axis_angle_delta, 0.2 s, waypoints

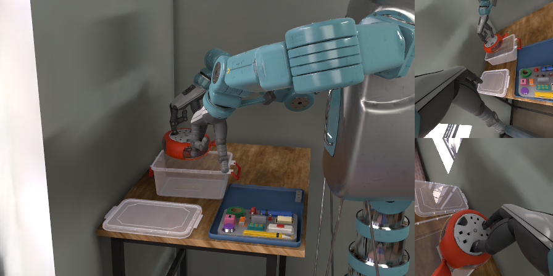R 536 -153 162, 1 0 -100, 86 50 1, 17, tips 15 25 124, 15 69 125, 6 45 63. L 395 213 221, 0 0 -100, -71 71 0, 71, tips 15 12 123, 15 -104 124, 6 -44 74. Base. Camera 192 1244 598, 19 -94 -30, -98 -20 1

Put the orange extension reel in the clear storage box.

right position: -0.1 0.2 -1.3; rotation: 0.00 0.00 -1.00 2.5; gripper: 0.2; thumb: 0.4 3.1 -1.2; index: 0.5 -3.0 -1.2; middle: 0.0 -0.1 0.0
left position: 0.0 0.0 0.0; gripper: 7.2; thumb: 0.0 0.0 0.0; index: 0.0 -0.2 0.0; middle: 0.0 0.0 0.0
base: 0.0 0.0 0.0
